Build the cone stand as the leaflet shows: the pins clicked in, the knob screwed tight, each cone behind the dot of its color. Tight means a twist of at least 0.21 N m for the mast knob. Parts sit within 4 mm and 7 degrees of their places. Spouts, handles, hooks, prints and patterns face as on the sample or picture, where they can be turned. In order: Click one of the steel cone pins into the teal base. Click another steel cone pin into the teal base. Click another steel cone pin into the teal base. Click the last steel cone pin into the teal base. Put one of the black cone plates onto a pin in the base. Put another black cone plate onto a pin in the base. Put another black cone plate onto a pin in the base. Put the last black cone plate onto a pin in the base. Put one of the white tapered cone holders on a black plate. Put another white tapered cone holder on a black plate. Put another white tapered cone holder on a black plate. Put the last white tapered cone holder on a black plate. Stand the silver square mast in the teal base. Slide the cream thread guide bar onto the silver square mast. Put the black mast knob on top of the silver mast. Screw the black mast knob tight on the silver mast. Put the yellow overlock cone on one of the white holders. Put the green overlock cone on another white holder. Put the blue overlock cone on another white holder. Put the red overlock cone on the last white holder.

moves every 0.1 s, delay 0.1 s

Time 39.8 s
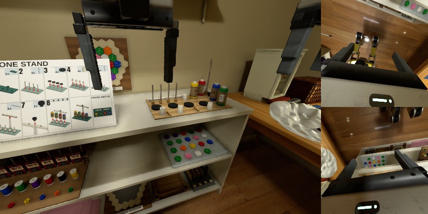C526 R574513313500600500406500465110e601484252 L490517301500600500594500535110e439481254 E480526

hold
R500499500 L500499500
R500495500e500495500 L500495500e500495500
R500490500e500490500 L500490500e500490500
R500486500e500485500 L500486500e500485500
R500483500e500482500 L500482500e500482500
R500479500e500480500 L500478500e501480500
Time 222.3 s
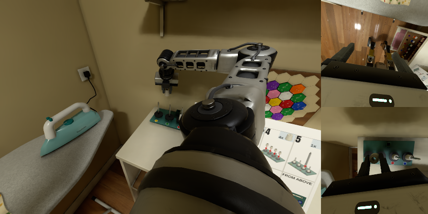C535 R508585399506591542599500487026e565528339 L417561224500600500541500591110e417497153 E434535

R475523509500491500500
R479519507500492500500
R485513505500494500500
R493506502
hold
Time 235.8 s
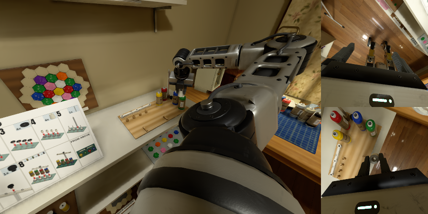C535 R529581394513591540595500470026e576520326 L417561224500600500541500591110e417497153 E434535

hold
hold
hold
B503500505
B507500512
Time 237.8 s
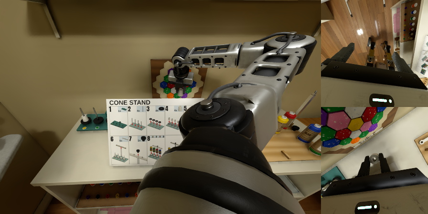C536 R528581394513591540595500470026e576520327 L417561224500600500541500591110e417498152 E434535

B542502575
R500500500 B540502572
B538503567
B535503562
B532502557
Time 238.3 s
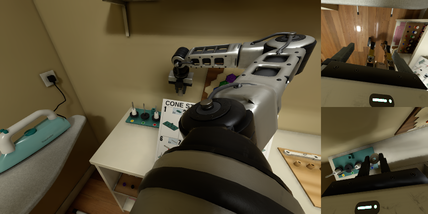C536 R528581394513591540595500470026e576520327 L417561224500600500541500591110e418498152 E434535

B528501550
R502500500 B524501543
B520500535
L500500500 B515500527
R501500500500500501500 B510500519
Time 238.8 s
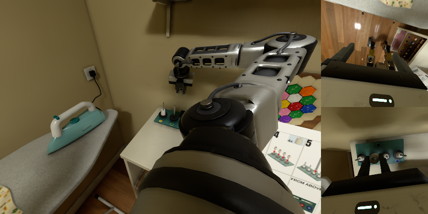C535 R529581394513591540595500470026e578520326 L417561224500600500541500591110e418498153 E434535

B505500510
R502499499 L501499500
hold
L501500501
hold
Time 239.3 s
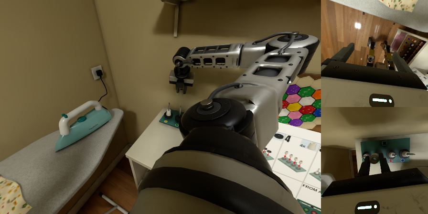C535 R529581394512591540595500470026e576520326 L417561224500600500541500591110e417497153 E434535

hold
hold
R501508499500502500500
R503517499500505500500
R504524499500507500500
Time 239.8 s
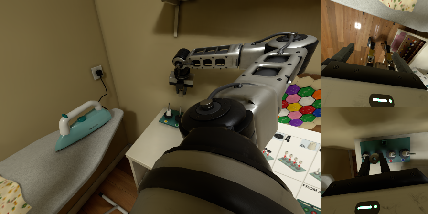C535 R529585394514591540594500466026e576520327 L417561224500600500541500591110e417497153 E434535

R504527498500508499500
R503523498500507499500
R502516499500505500500
R501508499
hold
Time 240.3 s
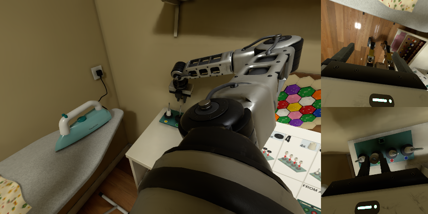C535 R531595393518591538590500456026e574521330 L417561224500600500541500591110e417497153 E434535

hold
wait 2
R500506500
R500511500
R499513500
R500514500
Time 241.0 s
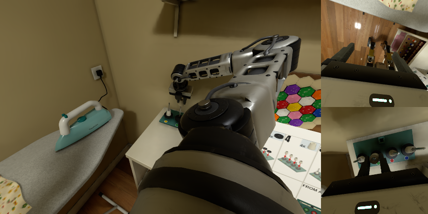C535 R531597393518591538590500457026e573521330 L417561224500600500541500591110e417497153 E434535

R500517500
R500522500
R500529500
R500533500
R500530500
